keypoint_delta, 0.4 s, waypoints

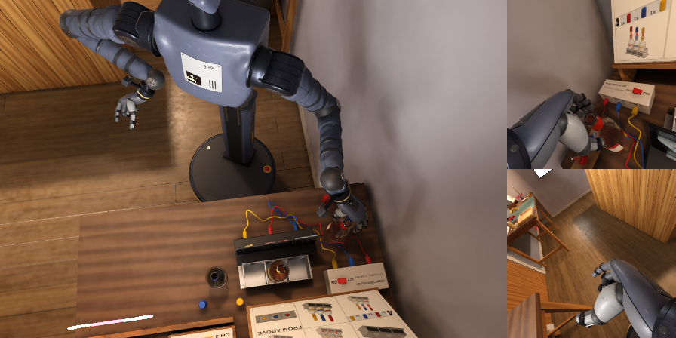R -480 1186 632, -26 57 -78, -78 35 51, 53, tips 15 0 124, 15 93 125, 6 43 74, -10 40 66, -22 39 59. L 337 1146 232, 0 99 -16, -86 8 50, 56, tips 15 -12 124, 21 -83 126, 5 -81 126, -12 -82 122, -27 -82 110. Base. Camera 1350, 2 94 35, 100 -2 0

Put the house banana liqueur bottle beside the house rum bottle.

R500500500496501502503498497t500500500i500500500r500500500l501500499 L500498501504500495496500500t500500500i500501500m500499500r500499500l500497499 B500500499
